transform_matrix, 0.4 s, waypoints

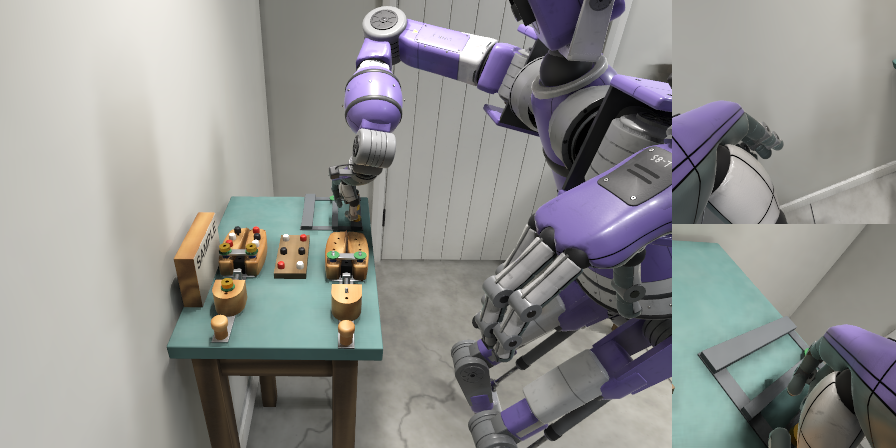R 428 -203 44, 0 0 -100, 38 -92 0, 20, tips 17 23 106, 17 71 107, 6 44 74, -10 40 66. L 269 441 332, 0 0 -100, -98 -18 0, 96, tips 15 12 123, 21 -106 124, 4 -106 125, -13 -107 122. Base. Camera 438 709 573, 1 -85 -52, -100 -1 0
right matrix: 0.924 0.381 -0.002 0.428 0.381 -0.924 -0.003 -0.203 -0.003 0.002 -1.000 0.044; gripper: 0.020; thumb: 0.017 0.023 0.106; index: 0.017 0.071 0.107; middle: 0.006 0.044 0.074; ring: -0.010 0.040 0.066
left matrix: 0.176 -0.984 -0.004 0.269 -0.984 -0.176 -0.001 0.441 0.000 0.004 -1.000 0.332; gripper: 0.096; thumb: 0.015 0.012 0.123; index: 0.021 -0.106 0.124; middle: 0.004 -0.106 0.125; ring: -0.013 -0.107 0.122
base: 0.000 0.000 0.000

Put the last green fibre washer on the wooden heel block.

right matrix: 0.924 0.381 -0.002 0.451 0.381 -0.924 -0.003 -0.337 -0.003 0.002 -1.000 0.016; thumb: 0.016 0.023 0.106; index: 0.017 0.072 0.107; middle: 0.006 0.044 0.073; ring: -0.010 0.040 0.065
left matrix: 0.177 -0.984 -0.005 0.269 -0.984 -0.177 0.000 0.441 -0.001 0.005 -1.000 0.332
